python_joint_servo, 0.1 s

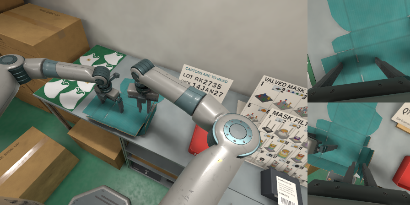R joints 105 22 -99 97 101 -86 57, 613 -66 144, 5 -1 -100, 27 -96 2, 29. L joints 90 34 -97 100 86 -82 64, 628 156 15, 6 0 -100, -5 -100 0, 128. Torso joints 651. Base. Camera 244 -236 750, 57 19 -80, 41 -91 7
right.servo_j([1.840, 0.393, -1.720, 1.685, 1.761, -1.497, 0.993])
right.gripper.move(0.029)
left.servo_j([1.574, 0.586, -1.685, 1.740, 1.502, -1.433, 1.111])
left.gripper.move(0.128)
torso.move(0.651)
base.move(0.000, 0.000, 0.000)

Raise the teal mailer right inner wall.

right.servo_j([1.821, 0.412, -1.680, 1.688, 1.778, -1.475, 0.759])
right.gripper.move(0.034)
left.servo_j([1.564, 0.586, -1.691, 1.741, 1.495, -1.424, 1.102])
